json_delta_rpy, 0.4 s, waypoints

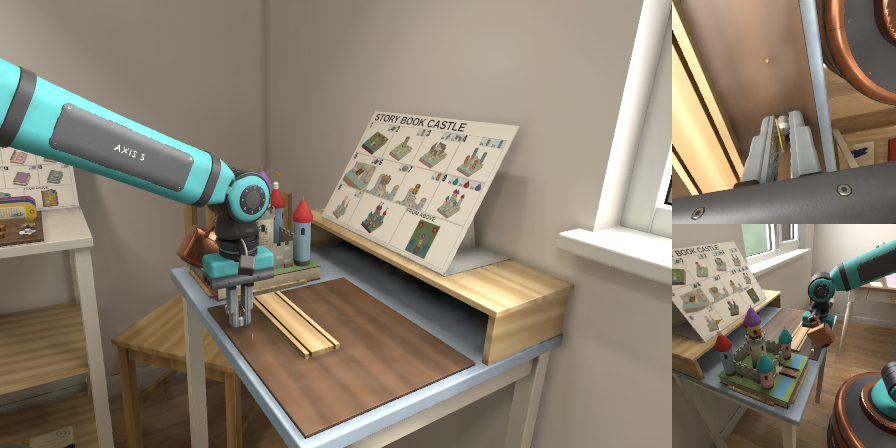R 389 178 20, 0 0 -100, -96 -29 0, 11. Camera 335 -547 415, 28 91 -29, 96 -28 4

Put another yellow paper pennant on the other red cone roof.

{"arm": {"position": {"x": 1.4, "y": 2.7, "z": 56.3}, "grip": 0.08}}
